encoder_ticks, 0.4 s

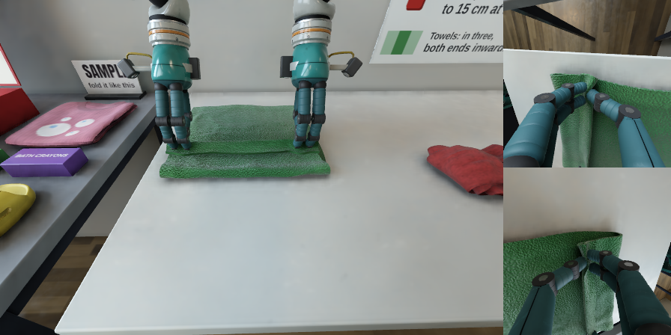R joints 84 23 -73 43 95 -97 -145, 510 -94 853, -36 0 -93, -93 -2 36, 0, tips 0 -9 145, 12 8 147, -12 9 147. L joints 84 29 -79 51 -79 94 38, 505 127 852, -36 0 -93, 93 0 -36, 0, tips 0 8 145, 12 -8 146, -12 -8 147. Torso joints 483. Base. Head 0 40. Camera 193 0 1049, 77 0 -64, 0 -100 0
3002,2304,1222,2541,3131,939,404,0,0,-9,145,12,8,147,-12,9,147,3007,2383,1153,2630,1143,3119,2479,0,0,8,145,12,-8,146,-12,-8,147,483,0,0,2048,2047,2504

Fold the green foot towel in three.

3005,2306,1222,2543,3124,948,404,35,0,-28,145,12,25,146,-12,25,147,3008,2389,1154,2640,1137,3105,2488,34,0,27,145,12,-25,146,-12,-26,146,483,0,0,2048,2047,2504
